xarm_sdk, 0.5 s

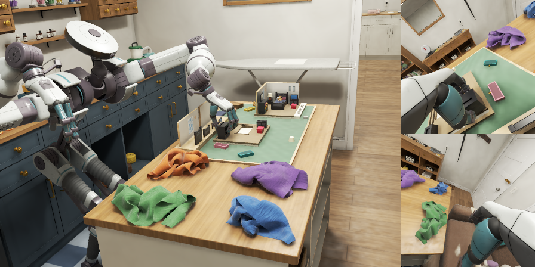R 523 -605 300, 1 1 -100, 93 -36 1, 119, tips 21 -14 152, 30 130 154, 6 130 155. L 738 134 73, 0 1 -100, -100 -6 0, 36, tips 21 -31 153, 34 -88 154, 9 -87 154. Base. Camera 1431 -1428 670, -43 83 -34, 90 44 -7
right.set_servo_cartesian([523.2, -604.9, 300.0, 179.6, -0.5, 69.0])
right.set_gripper_position(850)
right.move_thumb(21.3, -13.6, 151.9)
right.move_index(29.9, 129.6, 153.6)
right.move_middle(5.8, 130.3, 154.5)
left.set_servo_cartesian([737.6, 133.8, 72.6, 179.9, 0.3, -86.7])
left.set_gripper_position(258)
left.move_thumb(21.3, -30.8, 152.6)
left.move_index(33.5, -87.7, 154.3)
left.move_middle(8.9, -87.1, 154.3)
base.move(0.0, 0.0, 0.0)

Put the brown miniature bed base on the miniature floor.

right.set_servo_cartesian([523.3, -604.9, 299.9, 179.6, -0.5, 69.0])
right.move_thumb(21.2, -13.5, 151.9)
right.move_middle(5.7, 130.2, 154.5)
left.set_servo_cartesian([737.7, 133.8, 72.9, 180.0, 0.3, -86.7])
left.set_gripper_position(535)
left.move_thumb(21.2, -9.0, 152.7)
left.move_index(33.6, -107.8, 154.3)
left.move_middle(8.9, -107.4, 154.4)
base.move(-0.1, 0.2, 0.0)
